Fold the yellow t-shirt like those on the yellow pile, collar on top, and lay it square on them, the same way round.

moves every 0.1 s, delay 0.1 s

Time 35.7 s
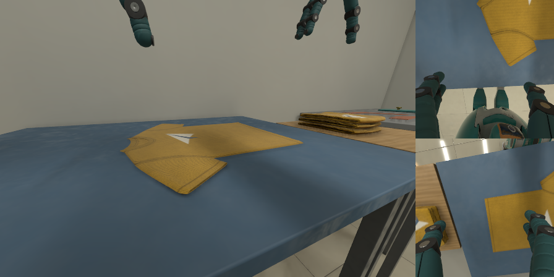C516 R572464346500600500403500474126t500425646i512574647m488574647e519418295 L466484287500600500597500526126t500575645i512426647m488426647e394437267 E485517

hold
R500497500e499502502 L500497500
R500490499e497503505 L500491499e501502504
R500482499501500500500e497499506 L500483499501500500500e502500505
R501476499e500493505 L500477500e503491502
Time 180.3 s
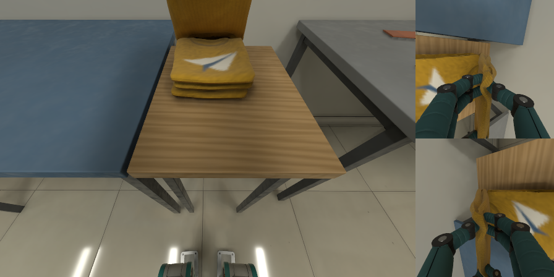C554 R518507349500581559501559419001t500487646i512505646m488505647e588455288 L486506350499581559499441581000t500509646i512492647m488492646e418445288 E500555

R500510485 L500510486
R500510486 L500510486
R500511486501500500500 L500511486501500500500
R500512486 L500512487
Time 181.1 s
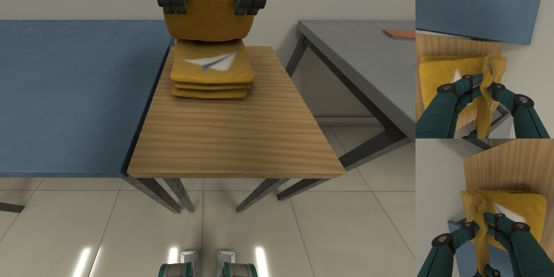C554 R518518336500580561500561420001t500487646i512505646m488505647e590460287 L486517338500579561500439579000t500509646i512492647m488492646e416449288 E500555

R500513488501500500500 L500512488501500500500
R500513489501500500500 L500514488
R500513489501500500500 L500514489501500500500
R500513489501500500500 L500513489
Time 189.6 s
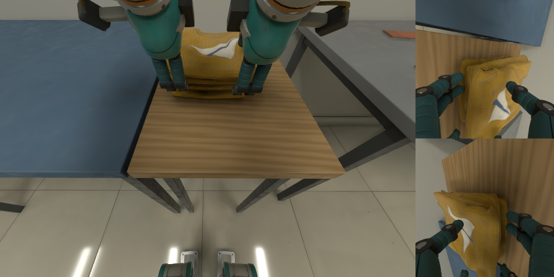C554 R518535318499576564500564424071t500456645i512543646m488544647e591473286 L486534320499577564499436577070t500544645i512457647m488457646e417461289 E500555

R500499498 L500499498
R500498498 L500499498
R500498498 L500498498
R500499497 L500498498
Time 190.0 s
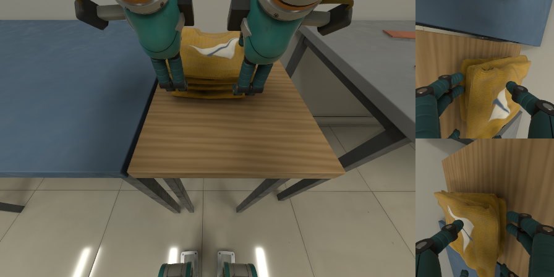C554 R518534318499576564500564424071t500456645i512543646m488544647e591473286 L486533319499577564499436577070t500544645i512457647m488457646e417461289 E500555

R500499497 L500499497
R500498496499500499500 L500499496499500500500
R500497496 L500498496
R499498496499499500500 L500497496499500500500
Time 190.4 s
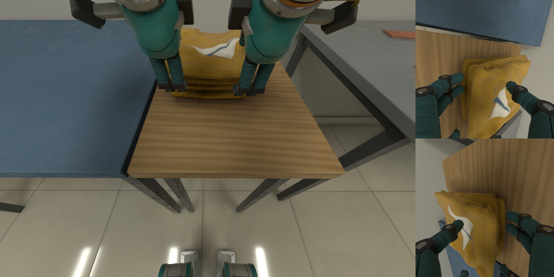C554 R518533316500577564501564423071t500456645i512543646m488544647e590473286 L486533318499577564499436577070t500544645i512457647m488457646e416461289 E500555

R500498495 L500497495499500500500
R500497495498500500500 L501497495499500500500
R500497496 L501497496499500500500
R500497496499500500500 L500497496498500500500
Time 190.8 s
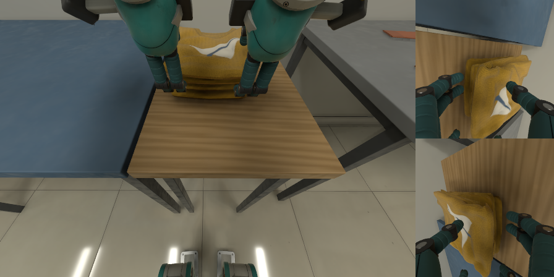C554 R517532314499578562501562422071t500456645i512543646m488544647e591472286 L486531316499578562499438578070t500544645i512457647m488457646e416460289 E500555

R500496495498500500500 L500496496498500500500
R500495496497500500500 L500495496498500500500
R500494496497500500500 L500494495497500500500e499491500
R500493496497500500500 L500493495496500500500
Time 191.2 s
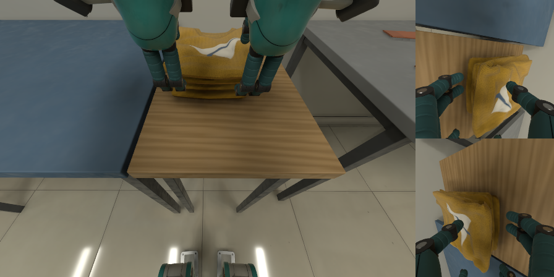C554 R517530312499580560501560420071t500456645i512543646m488543647e591470286 L486529314499580560499440580070t500544645i512457647m488457646e416458289 E500555

R500492496496500500500 L500492496496500500500
R500491496496500500500 L500491497496500500500
R500490497496500500500 L500490498496500500500
R500490499496500500500 L500490499496500500500
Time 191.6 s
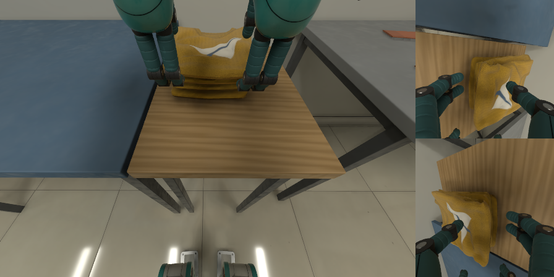C554 R517527310499583555501555417071t500456645i512543646m488543647e591467286 L486526312499584555499445584070t500545645i512457647m488457646e415454288 E500555

R499490500496500500500 L500490500496500500500
R499490501496500500500 L499490501496500500500
R500489501497500500500 L499490502496500500500
R501489501497500500500 L500489501497500500500
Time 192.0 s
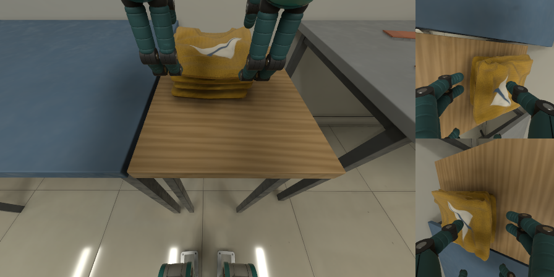C554 R517522310499586550501550414070t500456645i512543646m488543647e592463286 L485521312499587550499450587070t500545645i512457647m488457646e413451287 E500555

R501488502496500500500 L501488501497500500500
R500487503496500500500 L501487502496500500500
R499486503496500500500 L500487503496500500500e498488497
R499486503496500500500 L500486504496500500500e498487497
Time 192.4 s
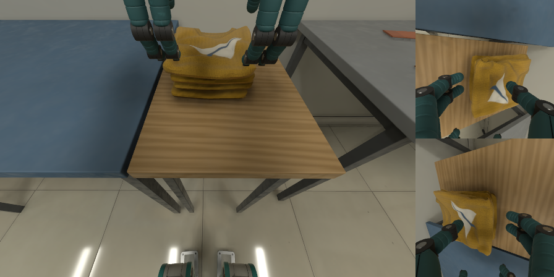C554 R517517311499589545501545411070t500456645i512543646m488543647e592459286 L486516313499589545499455589070t500545645i512457647m488457646e413447287 E500555

R500485504496500500500 L500485504496500500500
R501486505496500500500 L500486505496500500500
R501484506496500500500 L500484506496500500500
R500485506497500500500 L499485506496500500500
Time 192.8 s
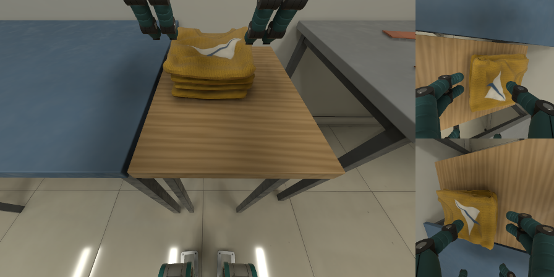C554 R517511313499592540501540408070t500456645i512543646m488543647e592455286 L486510315500592540499460592070t500545645i512457647m488457646e412442285 E500555

R500492503498500500500 L499492503
R499498501 L500498501
hold
hold
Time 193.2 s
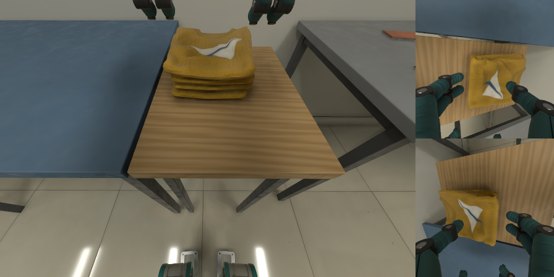C554 R517508314499593537501537407070t500456645i512543646m488543647e592454286 L486507316500593537499463593070t500545645i512457647m488457646e412442285 E500555

R501499500t500495500i500505500m500505500 L499499500t500504500i500495500m500495500
R503498499t500487500i500513500m500513500 L497498499t500513500i500486500m500487500
R506496499499500500500t500480500i500521500m500520500 L495497499499500500500t500517500i500479500m500479500
R508495499t500475500i500525500m500524500 L492495499498500500500t500526500i500475500m500475500
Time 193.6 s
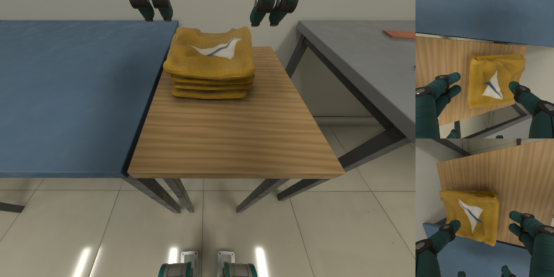C554 R519507314499593537501537407095t500444646i512555647m488555647e593453285 L484506315500593537499463593094t500556646i512445647m488445647e411441285 E500555

R511494499498501500500t500483501i500517500m500515500 L489494498498500500500t500517501i500485501m500485501
R513493498i500510499m500510499 L487493497498500500500i500490499m500490499
R513492498498500500500t500495499 L487492498498500500500t500505499
R513491498497500500500t500498499 L487492498497500500500t500503499
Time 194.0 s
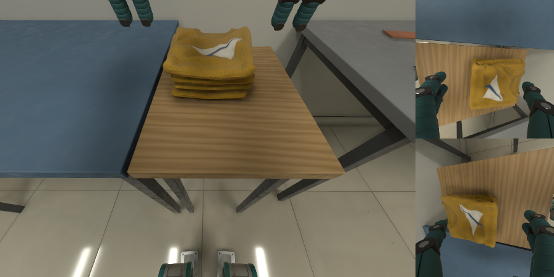C554 R524504313499594534500534406126t500426646i512574646m488573647e598452283 L479503314500594534499466594126t500574646i512427647m488427647e406440282 E500555

R514491498497500500500 L487492498497500500500i500499500m500499500
R514492498498500500500 L486492498498501500500
R514492498498500500500 L486492498498501500500
R514491498497500500500 L486492497497500500500
